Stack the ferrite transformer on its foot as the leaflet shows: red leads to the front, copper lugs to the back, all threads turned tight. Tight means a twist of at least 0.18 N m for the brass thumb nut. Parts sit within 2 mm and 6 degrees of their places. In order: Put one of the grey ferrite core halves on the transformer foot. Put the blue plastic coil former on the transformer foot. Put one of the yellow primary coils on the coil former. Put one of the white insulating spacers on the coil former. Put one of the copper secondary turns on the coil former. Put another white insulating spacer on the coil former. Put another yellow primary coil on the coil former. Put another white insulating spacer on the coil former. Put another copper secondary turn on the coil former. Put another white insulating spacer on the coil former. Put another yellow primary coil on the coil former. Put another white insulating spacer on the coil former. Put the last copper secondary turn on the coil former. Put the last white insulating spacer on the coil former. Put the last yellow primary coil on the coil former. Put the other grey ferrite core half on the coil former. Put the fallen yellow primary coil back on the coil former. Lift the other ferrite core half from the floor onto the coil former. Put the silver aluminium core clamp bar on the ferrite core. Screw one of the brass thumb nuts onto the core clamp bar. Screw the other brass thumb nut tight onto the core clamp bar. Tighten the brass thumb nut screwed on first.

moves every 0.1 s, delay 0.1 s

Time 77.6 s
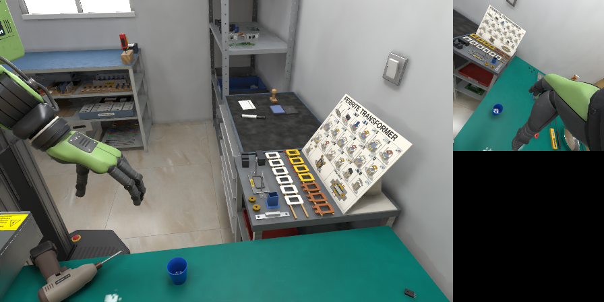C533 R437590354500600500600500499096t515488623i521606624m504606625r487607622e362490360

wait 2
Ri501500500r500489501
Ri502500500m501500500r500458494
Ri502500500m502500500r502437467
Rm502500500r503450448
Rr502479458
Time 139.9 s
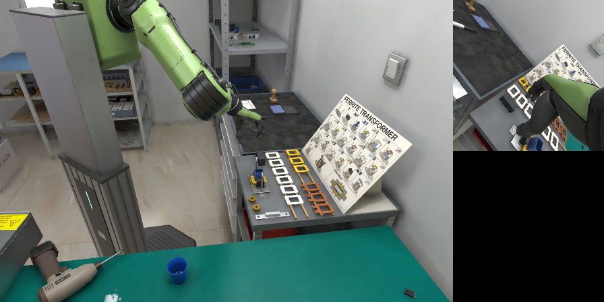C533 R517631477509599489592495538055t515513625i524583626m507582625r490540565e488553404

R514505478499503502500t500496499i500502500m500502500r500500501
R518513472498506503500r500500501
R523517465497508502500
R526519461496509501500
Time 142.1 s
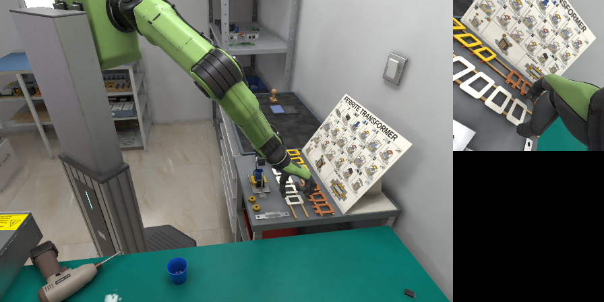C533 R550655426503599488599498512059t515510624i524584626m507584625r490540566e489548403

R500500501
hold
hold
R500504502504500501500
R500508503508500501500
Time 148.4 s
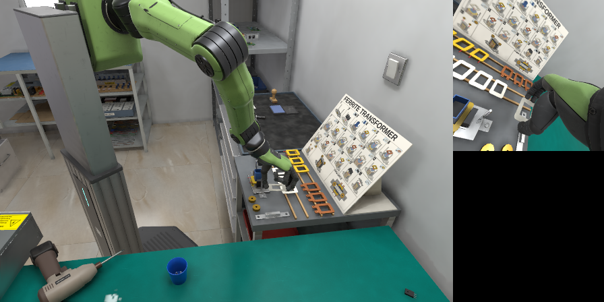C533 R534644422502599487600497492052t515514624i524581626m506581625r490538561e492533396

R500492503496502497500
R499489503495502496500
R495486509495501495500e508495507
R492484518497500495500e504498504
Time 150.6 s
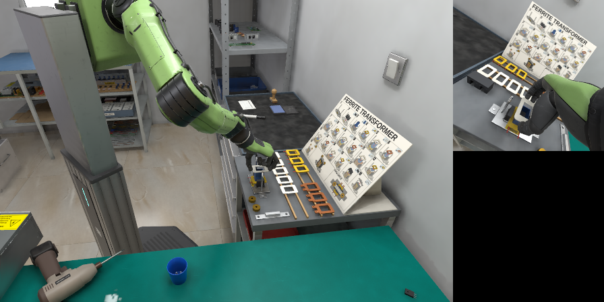C533 R523647451501600507599498512052t515514624i524581626m506581625r490538561e471557390

hold
R498502499
R498504498500499501500
R498503499
R499502500
R500501500500500500500
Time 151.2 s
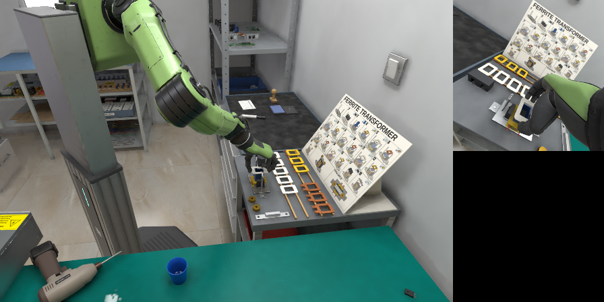C533 R523648451500600508599499513052t515514624i524581626m506581625r490538561e470558389

R500502500
R500505500
R500509500
R500513500
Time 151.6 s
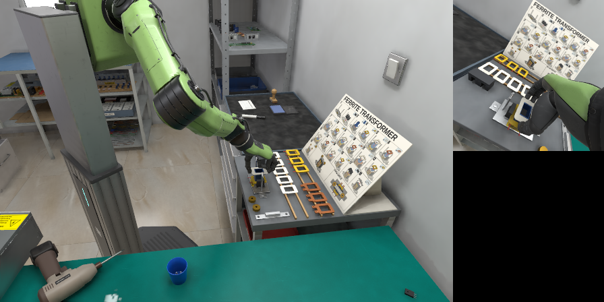C533 R523650451500600508599499513052t515514624i524581626m506581625r490538561e467561390

R500517500
R500517501500500500500
R500515501
R500509500
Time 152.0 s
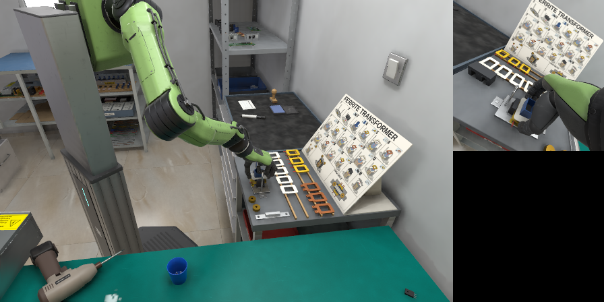C533 R523656451501600508599498513052t515514624i524581626m506581625r490538561e461570393

hold
hold
Rt500507500i500497500m500496500r500499501
Rt500502500i500499500m500499500r500499500
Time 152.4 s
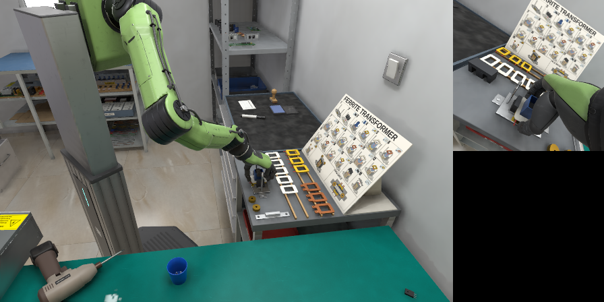C533 R522658451501600508599498513052t515514624i524581626m506581625r490538561e460571393

Rt500499500i500501500m500501500r500501500
Rt500498500i500502500m500502500r500501499
Rt500497500i500504500m500503500
Rt500496500i500505500m500504500
Rt500496500i500503500r500500503
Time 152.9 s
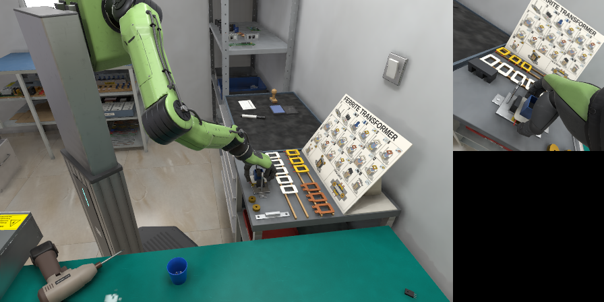C533 R522658451501600508599498513058t515511624i524584626m506583625r490539561e460571393

Rr500501504
R500499501r500501504
R500492501500501500500
R502482500499503500500r500501501
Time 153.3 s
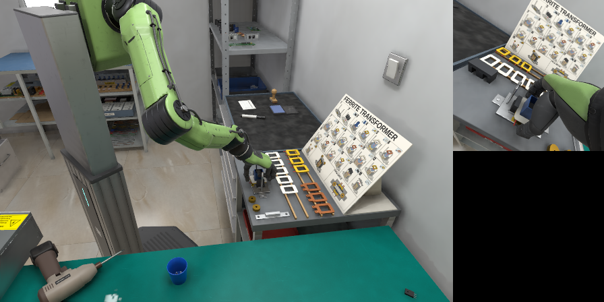C533 R523656451501600508599498512064t515507624i524586626m506586625r490540565e461570393

R507472497497508499500
R514467495495513497500
R522469493494518494500
R529474491494521492500
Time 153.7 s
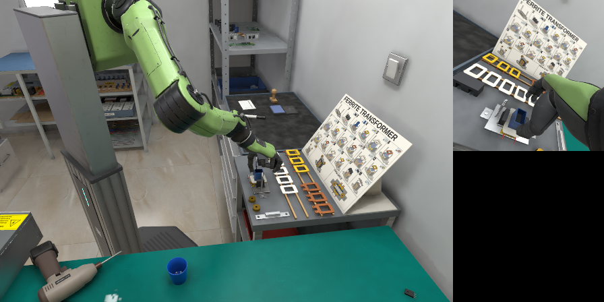C533 R529644449507600501600493494064t515507624i524586626m506586625r490540566e471561392

R531479490495523492500
R531482490495524493500
R531483491496524494500
R531482491496524495500
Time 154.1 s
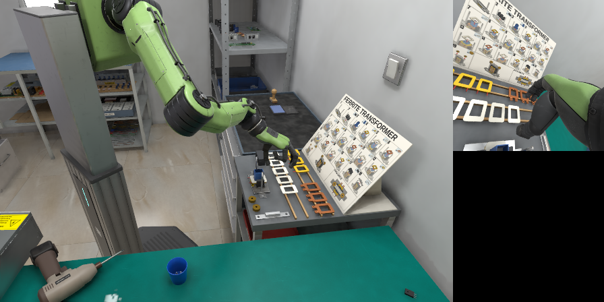C533 R542636444515598490590482461064t515507624i524586626m506586625r490540566e473570399

R530483491497524497500
R529483490498525498500
R530483489499525499500
R531482489499524500500
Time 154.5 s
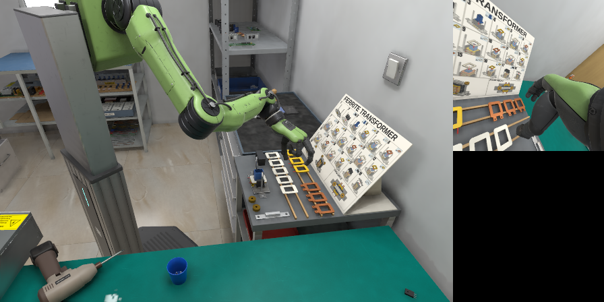C533 R555629440513597482569478431064t515507624i524586626m506586625r490540566e480578412

R532482489500524502500
R534481487502524503500
R535482487504522504500
R534484486506519505500
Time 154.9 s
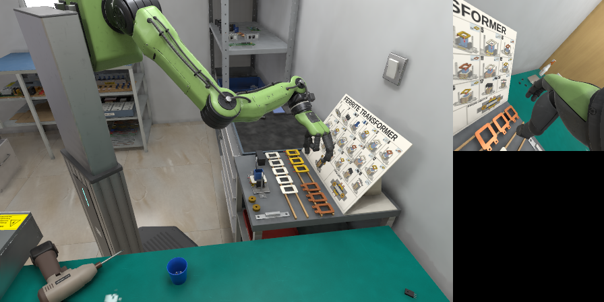C533 R570622435501598482542483411064t515507624i524586626m506586625r490540566e494577429

R530492486507515505500
R524502488508511503500
R514511492506507501500
R505515496504505500500
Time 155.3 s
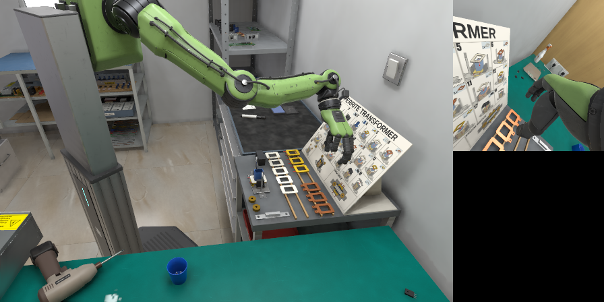C533 R580622431493600494525496403064t515507624i524586626m506586625r490540566e504569441

R501511499502502500500
hold
hold
hold
hold
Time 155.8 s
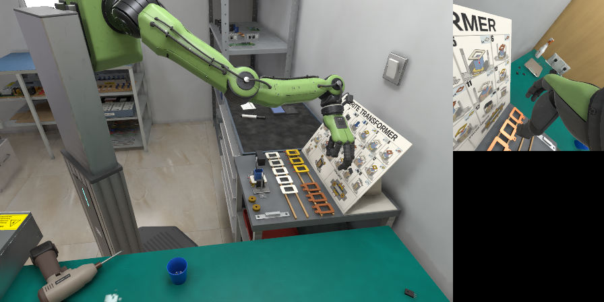C533 R580625431492600496523498403064t515507624i524586626m506586625r490540566e504569442

hold
B500500495
B500500481
R500500498 B500500466
B500500461
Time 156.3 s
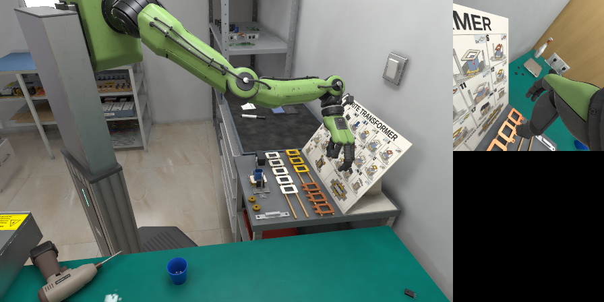C533 R578624424492600496520498402064t515507624i524586626m506586625r490540566e503569436

B500500470
hold
R500499504
hold
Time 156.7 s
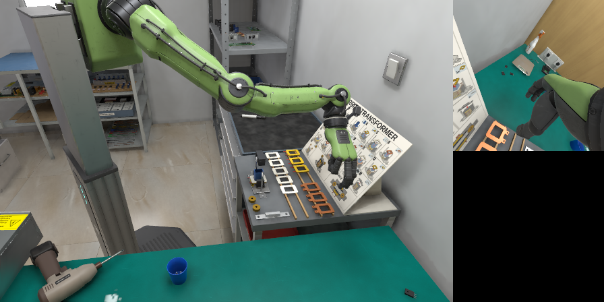C533 R574625410492600497513498401064t515507624i524586626m506586625r490540566e500569430

hold
hold
hold
hold
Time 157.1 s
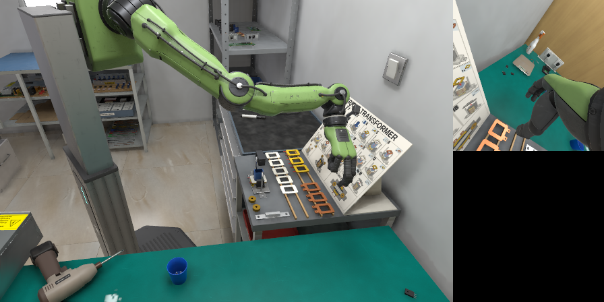C533 R574624411492600497513498401064t515507624i524586626m506586625r490540566e500569431

hold
hold
R500502500
R500508500e500508500
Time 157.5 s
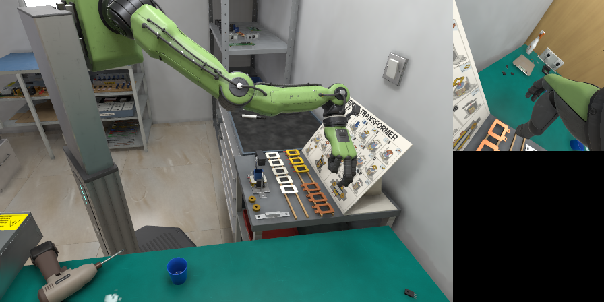C533 R574624412492600497513498401064t515507624i524586626m506586625r490540566e500569431

R500516500e500517500
R500522500e500522500
R500526500e500522501
R500525500e500522501
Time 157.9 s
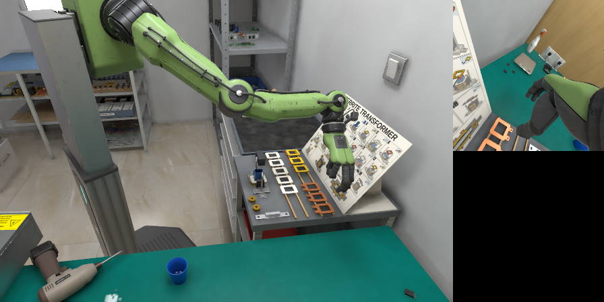C533 R574632411492600497513498401064t515507624i524586626m506586625r490540566e500577431

R500523501e500522501
R500522500e500522500
R500522500e500522500
R500523500e500522500
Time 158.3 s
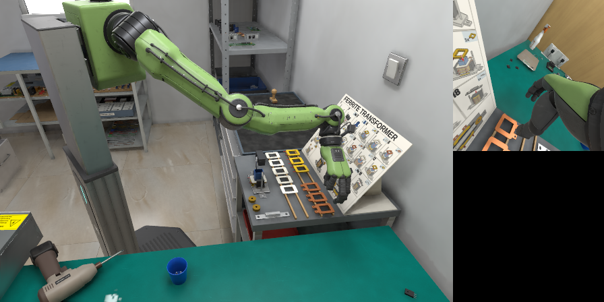C533 R574643411492600497513498401064t515507624i524586626m506586625r490540566e500587431

R500523500e500522500
R500522501e500522500
R500517501e500521499
R500511500e500516499
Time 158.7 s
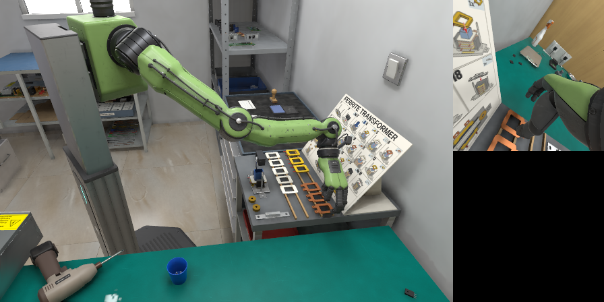C533 R574653412492600497513498401064t515507624i524586626m506586625r490540566e500597431

hold
hold
hold
hold
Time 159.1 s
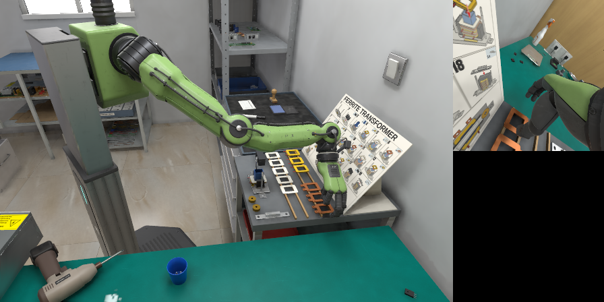C533 R574654411492600497513498401064t515507624i524586626m506586625r490540566e500599431

hold
Rt500507500i499495500m500494500
Rt500513500i499489500m500488500
Rt500512500i500489500m500488500
Rt500511500i500488500m500488500
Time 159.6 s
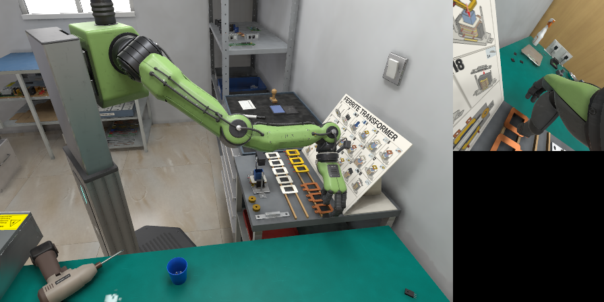C533 R574654411492600497513498401047t515516624i523578626m506577626r490540566e500599431

Rt500509500i500487500m500488500
Rt500509500i500491500m500492500
Rt500508500i500493499m500494499
Rt500503499i500496499
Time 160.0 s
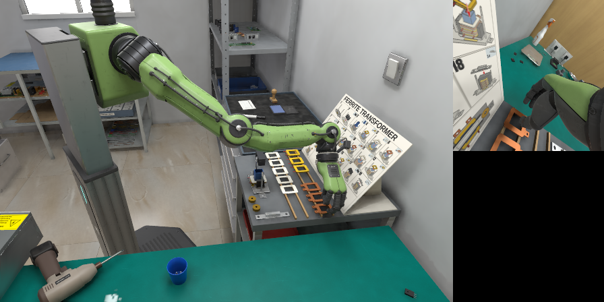C533 R574655411492600497513498401023t515527624i524565626m506565626r490540566e500599431

Rt500499500i500498500m500499500
Rt500502500i500499500m500499500
Rt501513497i499494498m500494498r500500498
Rt500503500i500499500m500499500r500500501
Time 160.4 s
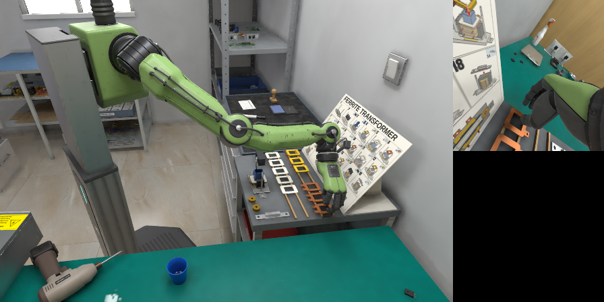C533 R574655411492600497513498401017t515530624i524562625m506562625r490540565e500599431

Rt501507498i500496499m500496499r500500499
Rt499495501i501503501m500503501r500500501
Rt500496501m500502501
Ri500503501r500500501
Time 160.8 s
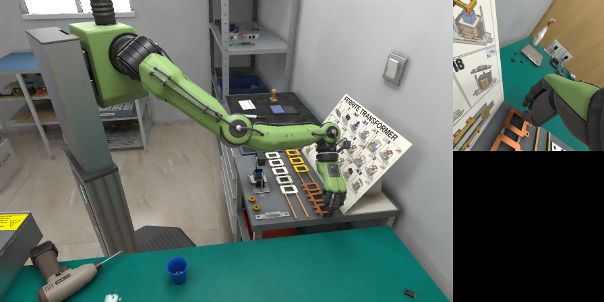C533 R574655411492600497513498401010t515535623i524560625m506560625r490540565e500599431

Rt500498501
hold
hold
R500507501500500499500
R500515501500501497500
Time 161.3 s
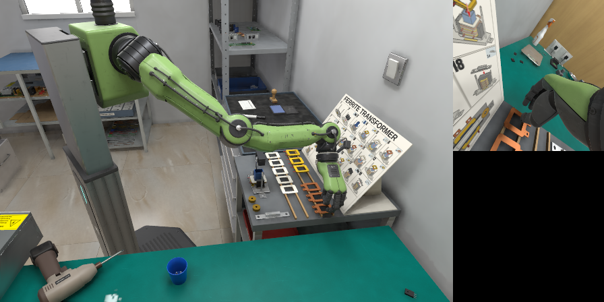C533 R574656411493600497513498401015t515532624i524562626m506562625r490540566e500599431

R499517501500501497500
R499515500500500497500
R500509500
hold
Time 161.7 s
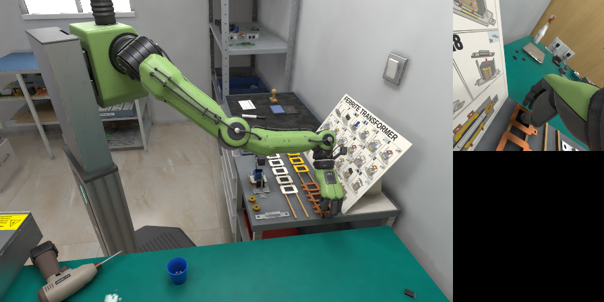C533 R574662411497600497513498401015t515532624i524562626m506562625r490540566e499601431

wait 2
Rt500505500i500495500m500495500
hold
Rt500505500i500494500m500495500
Rt500505500i500494500m500495500
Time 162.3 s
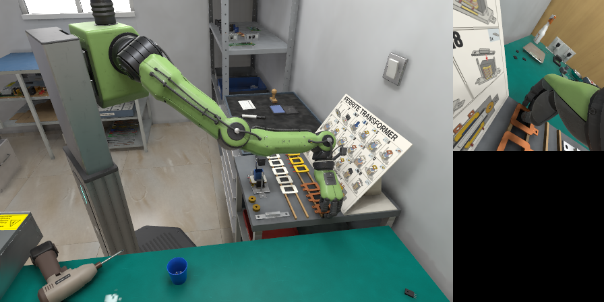C533 R574662412497600498513498401008t515535625i524558626m506558625r490540566e499601431

Rt500503499i500498499m500498499
Rt501509497i499496498m500497498r500500499
Rt501514494i498495497m499495496r500500497
Rt501515494i498494497m499494496
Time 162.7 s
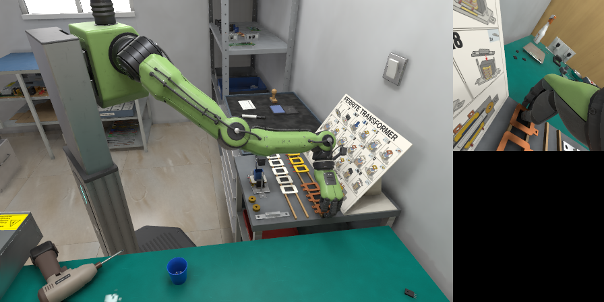C533 R574662412497600498513498401006t515536625i524556626m507557625r490540566e499601431

Ri498492497m499493497r500500497
Rr500500497
Rt502514496
Rr500500497
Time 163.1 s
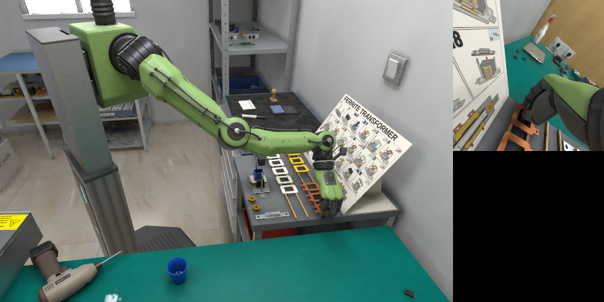C533 R574662412497600498513498401004t515537624i523556625m506556625r490540561e499601431

hold
Rr500498501
Rr500499501
Rr500499502
Rr500499501
hold
Rr500499501
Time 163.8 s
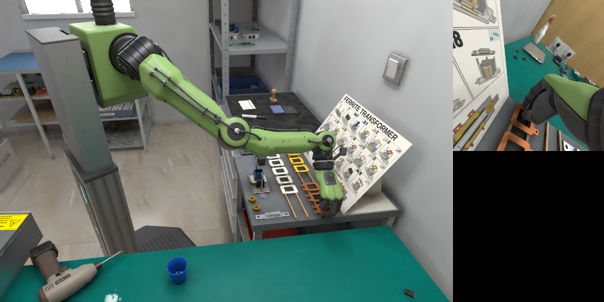C533 R574662412497600498513498401004t515537624i523556625m506556625r490538562e499601431

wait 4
R500495501
R500490501499501501500
R500488500
R500489500
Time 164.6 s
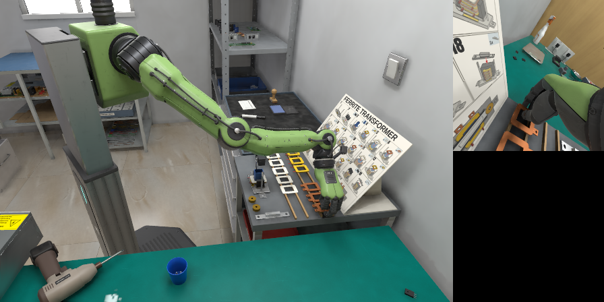C533 R574659412496600497512497401004t515537624i523556625m506556625r490538562e499601431

R500492500
hold
R499499500500500500500
hold
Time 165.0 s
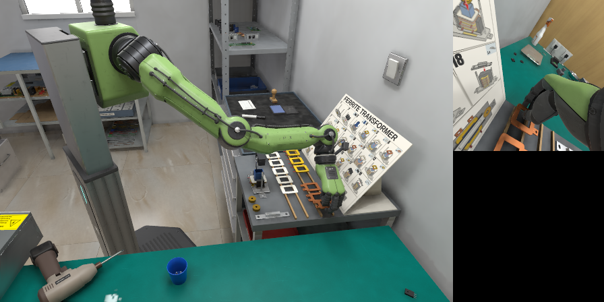C533 R574657412496600496512497401004t515537624i523556625m506556625r490538562e499600430

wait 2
R500496500e500496500
R500489500e500490500
R500482500e500483500
R499476500e500479499
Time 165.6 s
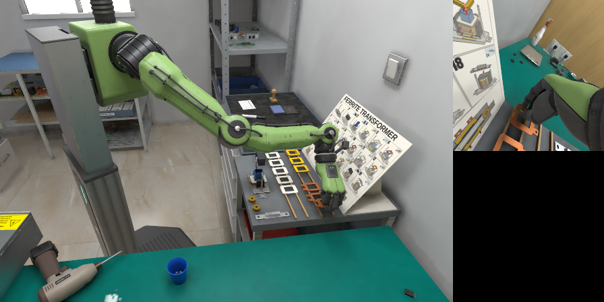C533 R574654412496600496512497401004t515537624i523556625m506556625r490538562e499596430

R499471500e500477499
R499473500e500477499
R500476501e500478500
R500478501e500478500
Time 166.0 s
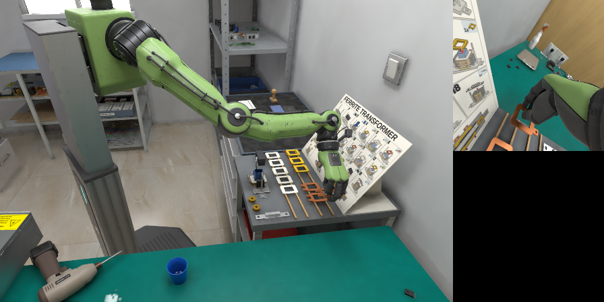C533 R574642412496600496512496401004t515537624i523556625m506556625r490538562e499586430

R499478500e500478500
R499477500e500478500
R499477500e500478500
R500479500e500478500
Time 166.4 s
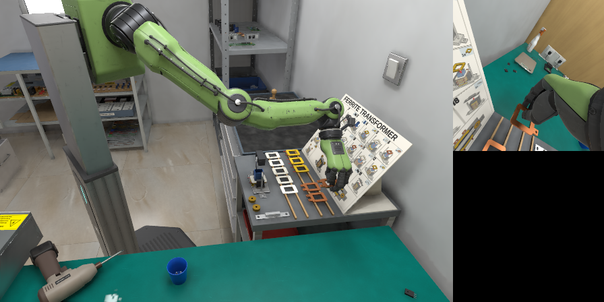C533 R574634412496600496512496401004t515537624i523556625m506556625r490538562e499578430

R500484500e499480501
R500491500e499488501
R499497500
hold
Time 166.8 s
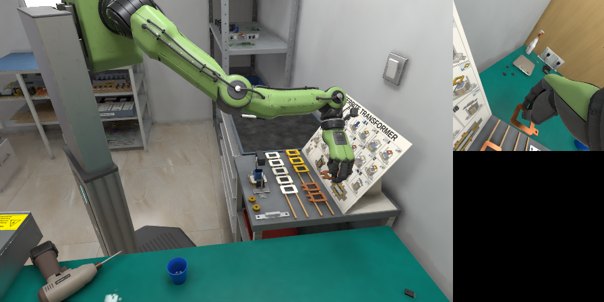C533 R574627412496600496512497401004t515537624i523556625m506556625r490538562e499570430

hold
hold
B500500501
B500500510
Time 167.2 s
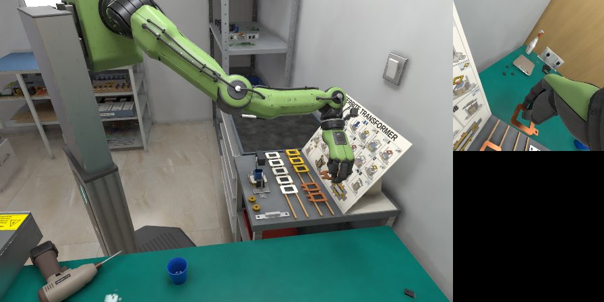C533 R574627412496600496512497401004t515537624i523556625m506556625r490538562e499570430

B500500526
R500499502 B500500543
R500499504 B500500556
B500500563
